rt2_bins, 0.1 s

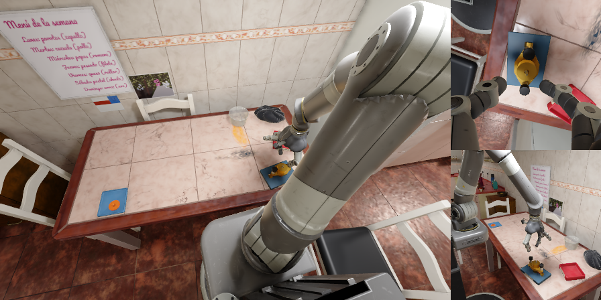R 376 -247 209, 0 0 -100, 98 17 0, 48, tips 0 -40 176, 30 124 157, 0 30 178, -30 124 157. Base. Camera 10 138 902, 56 -15 -82, -27 -96 0

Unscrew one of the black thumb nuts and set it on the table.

0 128 130 125 128 129 114 192 128 123 127 128 128 128 128 125 127 128 128 128 128 128 128
